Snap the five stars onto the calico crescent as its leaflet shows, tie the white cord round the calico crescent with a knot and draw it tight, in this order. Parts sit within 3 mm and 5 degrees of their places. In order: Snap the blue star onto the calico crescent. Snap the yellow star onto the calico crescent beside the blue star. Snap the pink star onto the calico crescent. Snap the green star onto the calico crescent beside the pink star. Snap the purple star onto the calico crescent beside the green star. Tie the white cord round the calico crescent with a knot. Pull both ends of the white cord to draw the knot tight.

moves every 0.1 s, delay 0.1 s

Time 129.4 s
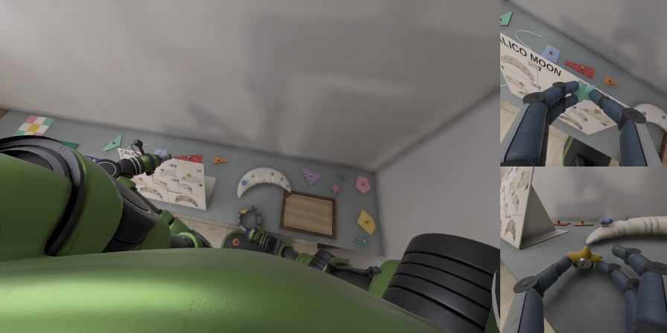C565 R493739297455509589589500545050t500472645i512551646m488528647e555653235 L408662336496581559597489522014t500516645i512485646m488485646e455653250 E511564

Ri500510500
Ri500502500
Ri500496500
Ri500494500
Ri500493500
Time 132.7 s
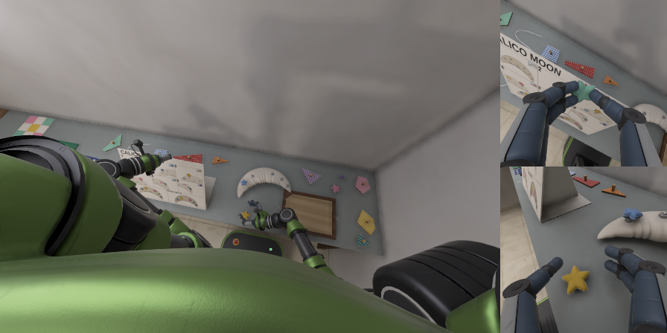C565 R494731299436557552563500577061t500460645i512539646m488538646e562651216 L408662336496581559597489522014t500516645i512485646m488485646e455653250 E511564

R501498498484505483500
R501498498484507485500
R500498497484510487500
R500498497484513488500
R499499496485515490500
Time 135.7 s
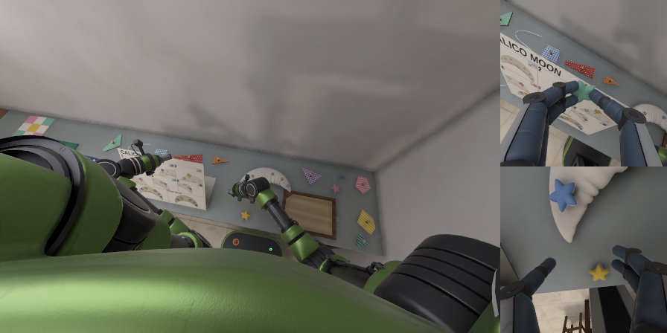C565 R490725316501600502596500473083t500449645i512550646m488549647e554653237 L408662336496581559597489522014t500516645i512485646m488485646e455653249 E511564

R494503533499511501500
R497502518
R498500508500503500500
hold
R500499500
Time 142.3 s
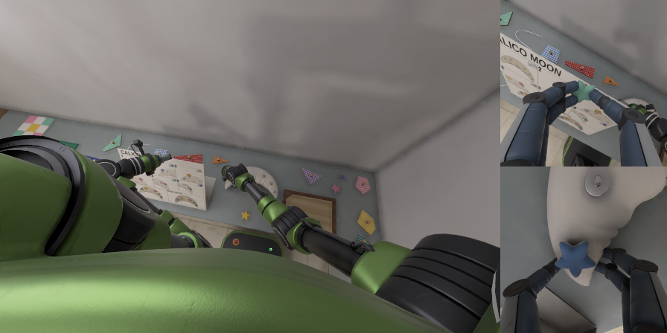C565 R473739341500600500571500430045t500462645i512529646m488520646e532644266 L409662336496581559597489522014t500516645i512485646m488485646e455653249 E511564

hold
R501499499t500512498i500490498m500489497
Rt500504499i500497499m500496499
Rt500499500i500501500m500501500
Rt500498500i500502500m500502500
Rt500497500i500503500m500503500
Rt500496500i500504500m500504500
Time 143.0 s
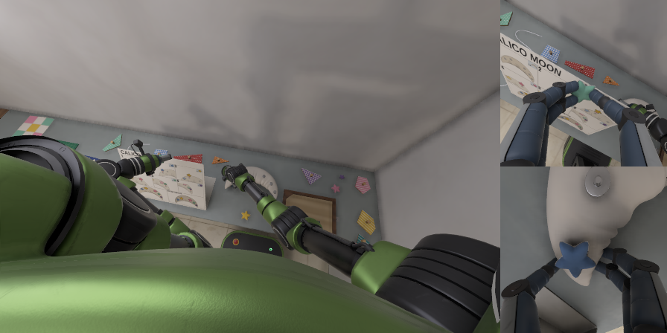C565 R473739341500600500571500430049t500460645i512531646m488522647e532644266 L409662336496581559597489522014t500516645i512485646m488485646e455653249 E511564

Rt500488500i500513500m500520500
Rt500489501i500513500m500522500
Rt500494500
Rt500501500i500505500
Rt500504500
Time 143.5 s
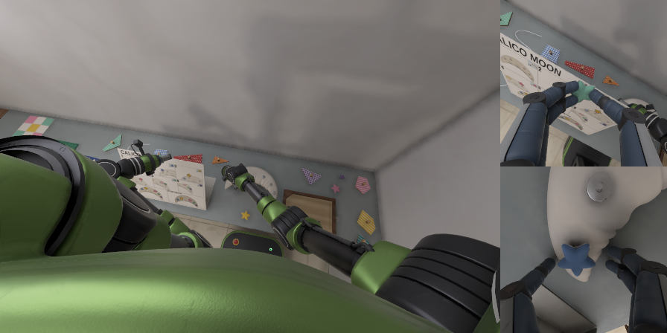C565 R473739341500600500571500430077t500449645i512544646m488542647e532644266 L409662336496581559597489522014t500516645i512485646m488485646e455653249 E511564

Rm500502500
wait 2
R501490499t500506500i500495500m500495500
R501479499m500495500
R502468497500499500500t500505500i500495500
R503462494500497500500t500502500i500499500m500499500
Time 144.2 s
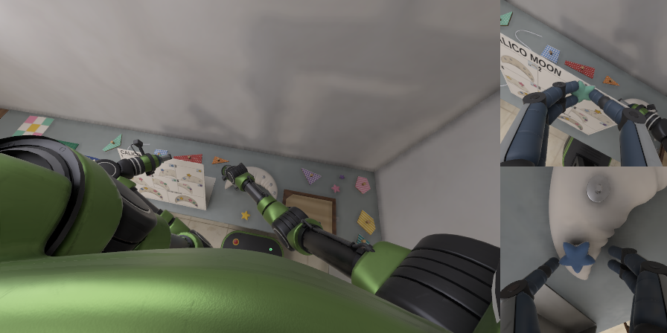C565 R473737340500600500571500430069t500456645i512542646m488543647e533645265 L409662336496581559597489522014t500516645i512485646m488485646e455653249 E511564

R508467483501492499500t500507500i500495500m500495500
R512474472502486499500t500503500i500498500m500498500
R517485462502481499500t500508499i500493499m500493499
R519492457502479499500t500498500i500501500m500500499
R520497455502478499500i500501500m500501500
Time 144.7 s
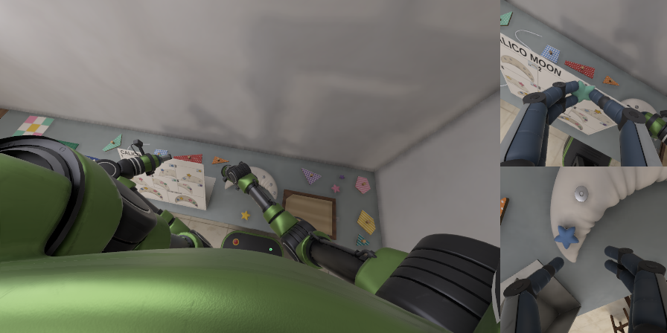C565 R476725334501600502580501439058t500463645i512538646m488538647e541650254 L409662336496581559597489522014t500516645i512485646m488485646e455653249 E511564

R520499455502477499500
R520500455502477499500
R520501454502477499500
R520504454502477499500
R520507454503477499500
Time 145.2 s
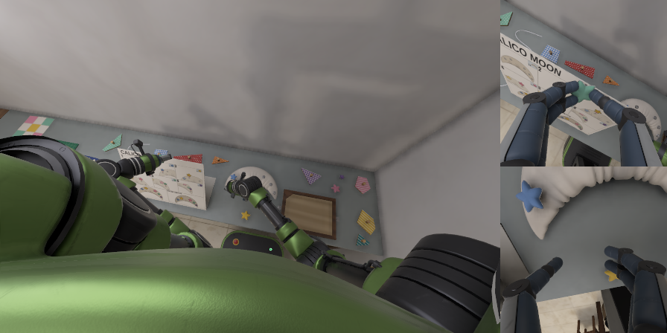C565 R484725316501600506595501468062t500460645i512538646m488539647e552653239 L408662336496581559597489522014t500516645i512485646m488485646e455653249 E511564

R520512455503477499500
R519515456502478499500
R516515463502481500500
R513513471501485500500
R508508482
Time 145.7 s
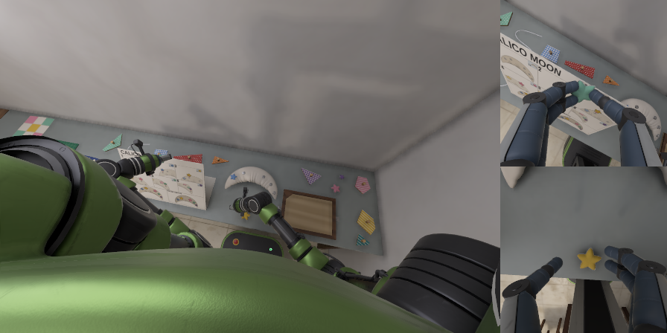C565 R492729298500600510600500499062t500460645i512538646m488539647e562653227 L408662336496581559597489522014t500516645i512485646m488485646e455653250 E511564

hold
hold
hold
hold
R501505499
R501511499
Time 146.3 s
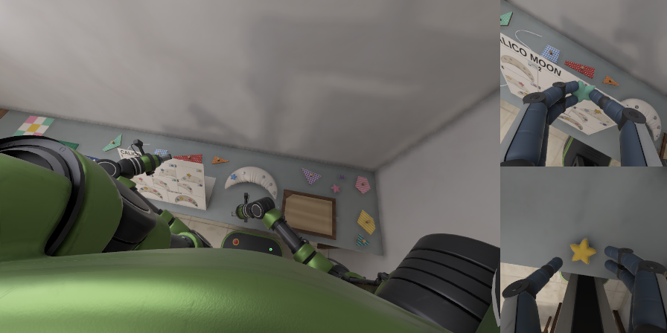C565 R494731294499599510600500506062t500460645i512538646m488539647e564652225 L408662336496581559597489522014t500516645i512485646m488485646e455653250 E511564

R500516500
R500518500
R500518500
R501516499
R501511499
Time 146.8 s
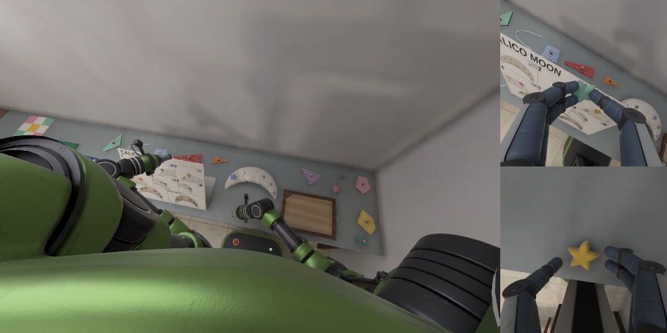C565 R494737294499599510600500506062t500460645i512538646m488539647e563653226 L408662336496581559597489522014t500516645i512485646m488485646e455653250 E511564

hold
hold
hold
Rt500504500i500496500m500496500
Rt500505500i500495500m500495500
Rt500505500m500495500
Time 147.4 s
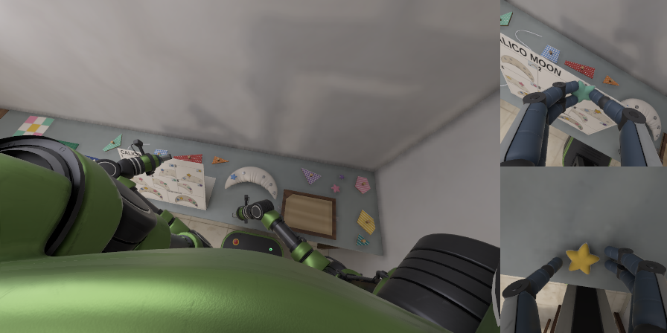C565 R494740294499599510600500506061t500460645i512538646m488538647e562653227 L408662336496581559597489522014t500516645i512485646m488485646e455653250 E511564

Rt500505500i500495500m500495500
Rt500505500i500495500m500495500
Rt500505500i500495500m500495500
Rt500505500i500495500m500495500
Rt500505500i500495500m500495500
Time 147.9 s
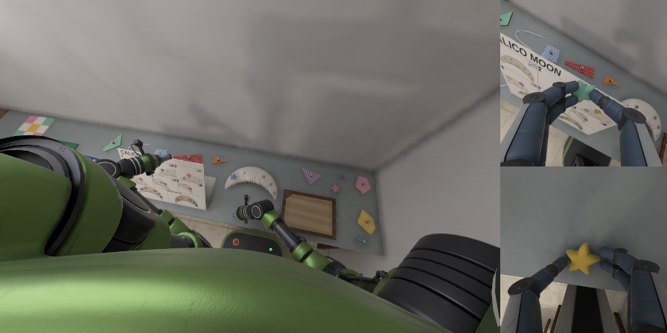C565 R494740294499599510600500506045t500468645i512530646m488531647e562653227 L408662336496581559597489522014t500516645i512485646m488485646e455653250 E511564

Rt500505500i500495500m500495500
Rt500505500i500495500m500495500
Rt500505500i500496500m500495500
Rt500505500i500496500m500495500
Rt500499500i500495500m500495500
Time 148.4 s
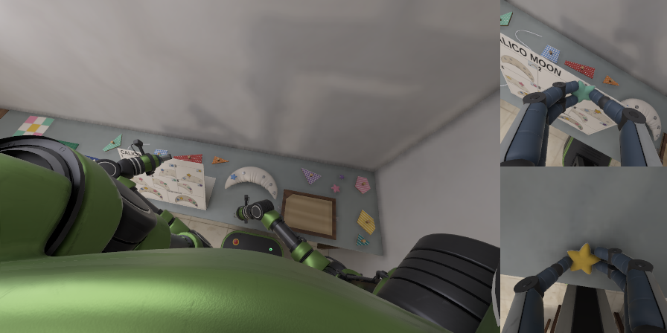C565 R494740294499599510600500506032t500475646i512524646m488524647e562653227 L408662336496581559597489522014t500516645i512485646m488485646e455653250 E511564

Rt500499500m500494500
Ri500495500m500494500
Ri500495500m500494500
Ri500494500m500493499
Ri500494500m500492499
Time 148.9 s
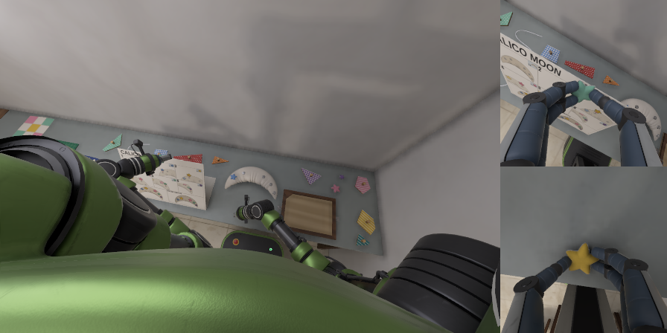C565 R494740294499599510600500506029t500473646i512520647m488519648e562653227 L408662336496581559597489522014t500516645i512485646m488485646e455653250 E511564

Ri500493499m500492499
Rt500502499i500493499m500492499
Ri500492499m500492499
Rt500502499m500492498
Rt500502500i500492499m500491499
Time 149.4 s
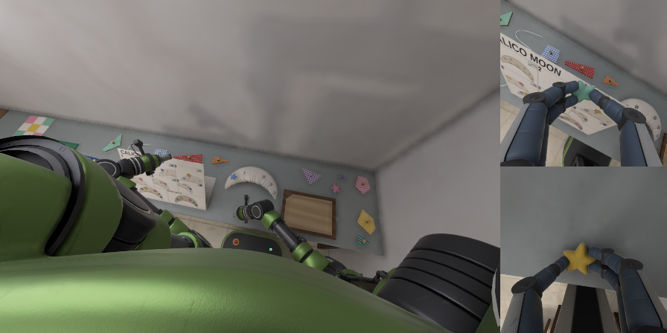C565 R494740294499599510600500506028t500470646i512515648m488515648e562653227 L408662336496581559597489522014t500516645i512485646m488485646e455653250 E511564

Rt500502500i500492499
Rt500502500i500492499m500491499
Rt500502499i500491498
Rt500509497i500492496m500491496
hold
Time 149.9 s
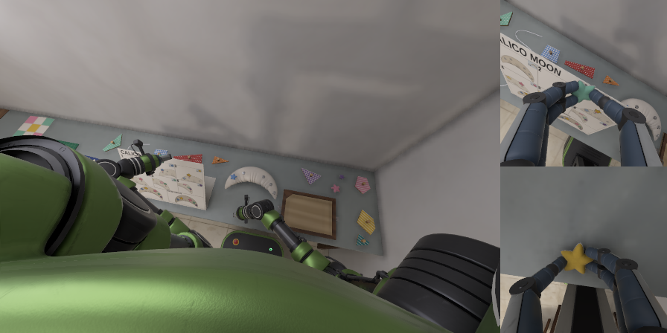C565 R494740294499599510600500506027t500466646i512511648m488510649e562653227 L408662336496581559597489522014t500516645i512485646m488485646e455653250 E511564

Rt500510498i500494497
hold
hold
R500489500
R500477500
R500461502
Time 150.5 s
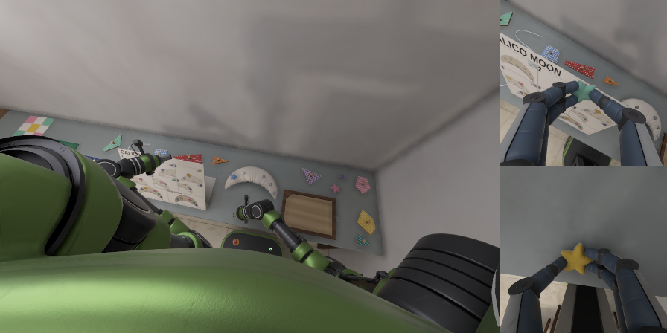C565 R494738294499599510600500506026t500467646i512511647m488510648e562653227 L408662336496581559597489522014t500516645i512485646m488485646e455653250 E511564

R500451505
R499451519501499499500
R498456535502499497500
R497468553502498496500
R496478563502498496500
